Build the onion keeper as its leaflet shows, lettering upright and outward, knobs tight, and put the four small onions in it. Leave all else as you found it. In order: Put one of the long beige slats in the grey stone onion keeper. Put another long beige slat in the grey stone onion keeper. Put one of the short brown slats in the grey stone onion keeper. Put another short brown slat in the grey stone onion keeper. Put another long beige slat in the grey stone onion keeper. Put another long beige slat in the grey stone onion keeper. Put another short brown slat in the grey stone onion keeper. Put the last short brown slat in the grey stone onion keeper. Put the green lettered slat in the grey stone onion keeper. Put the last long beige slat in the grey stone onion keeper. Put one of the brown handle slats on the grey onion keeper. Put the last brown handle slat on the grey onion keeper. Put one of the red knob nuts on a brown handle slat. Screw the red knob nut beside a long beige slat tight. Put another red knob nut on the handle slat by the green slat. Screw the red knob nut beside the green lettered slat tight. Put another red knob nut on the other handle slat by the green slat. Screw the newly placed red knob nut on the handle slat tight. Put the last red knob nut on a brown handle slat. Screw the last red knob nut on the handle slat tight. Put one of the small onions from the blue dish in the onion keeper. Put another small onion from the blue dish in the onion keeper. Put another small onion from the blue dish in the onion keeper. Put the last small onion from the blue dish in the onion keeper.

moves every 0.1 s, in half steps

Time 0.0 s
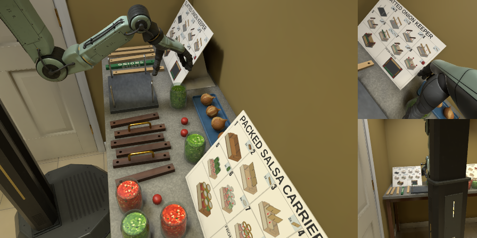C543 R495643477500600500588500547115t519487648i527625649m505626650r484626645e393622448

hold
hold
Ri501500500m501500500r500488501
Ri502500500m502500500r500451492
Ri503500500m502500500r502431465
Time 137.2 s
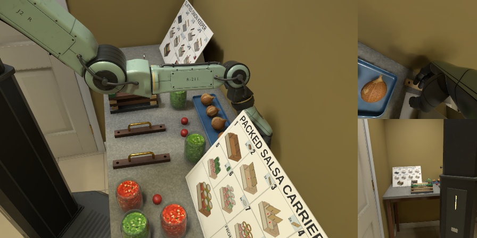C543 R557661385476593471597521486035t520529649i531583650m508583650r487548580e457590388

hold
R503512498
R505526497
R503534498502498499500
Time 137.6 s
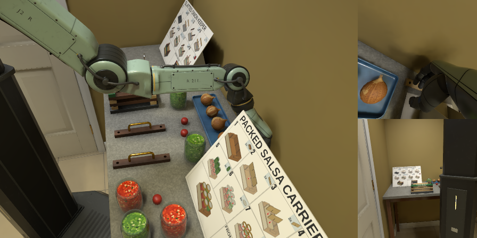C543 R557663385476593471597521486035t520529649i531583650m508583650r487548580e457589388

R502536499
R500528500
R499514503
R498506508
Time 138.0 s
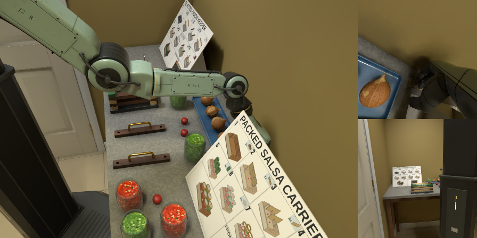C543 R558669385477593472597520487035t520529649i530581649m508583650r487548580e459588388

R496506515i501502501
R493504522i501503501
R490504525
R490506525i501503501
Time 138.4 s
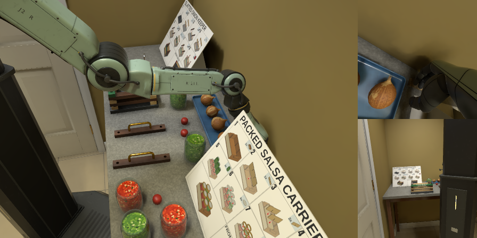C543 R557669389477593472597520487035t520529649i530582650m508583650r487548580e458588390

R492504524i501503501
R494498516i501504501
R497490507
R499476503
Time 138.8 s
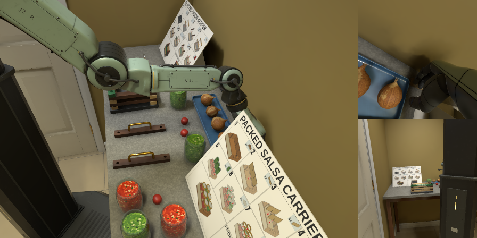C543 R556668393477593472597520487036t520529649i531585651m508583650r487548580e457589392

R498468501i500499499
R497480499i500498499
hold
hold
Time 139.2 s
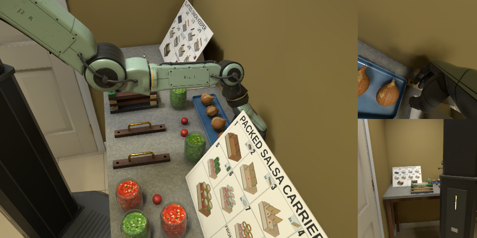C543 R555664393477593472597520487036t520529649i531584650m508583650r487548580e456590391

hold
hold
R502500499502494496500
R504502499506488491500
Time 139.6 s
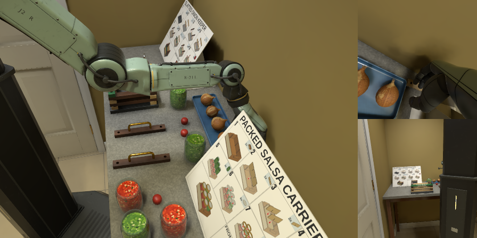C543 R556664393479593472598519489036t520529649i531584650m508583650r487548580e455590391

R508506497509480484500
R513510494512472478500
R513510494512468475500
R512510497510470475500
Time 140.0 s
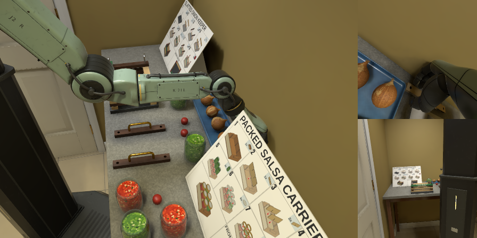C543 R559666392497597477599505510036t520529649i531584650m508583650r487548580e447596386

R511508498507476478500
R508506497506484487500
R504502499503492493500
Rm501503500
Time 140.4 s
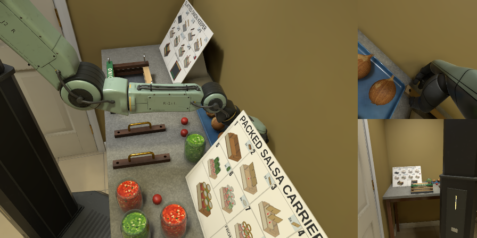C543 R561668392511598481597493522035t520529649i531584650m508581650r487548580e442599383

hold
hold
R503508501500498500500m501504500
R506518501500496500500
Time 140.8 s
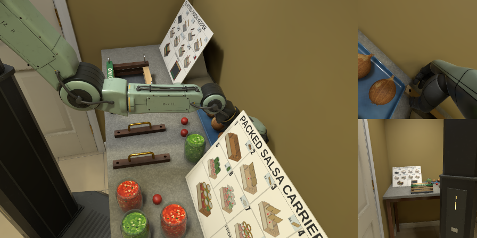C543 R561668392512598481597492523035t520529649i531584650m508581650r487548580e442599383

R504526502498496501500m501505500
R506530501
R506526501
R507518503t500502500i500499500m500501501
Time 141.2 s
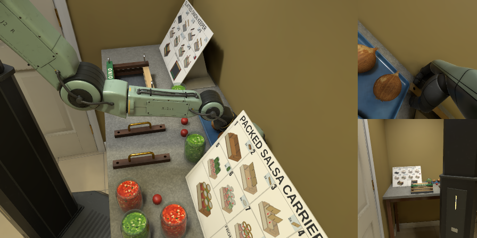C543 R561673392513597481597492525035t520529649i531584650m509582649r487548580e442599383

Rt500505500i500495500m499497501
Ri500492500m499496500
R503506501t500505500i500495500m500495500
Rt500505500i500495500m500495500
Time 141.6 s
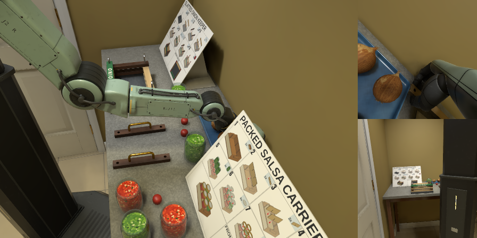C543 R562674392513597481597492525026t519532649i531577650m508578650r487548580e443598383

hold
Rt501507498i499497499m500497498
Rt503522493i498491497m499491496r500500497
Rt504534487i497485494m499485493r500500496
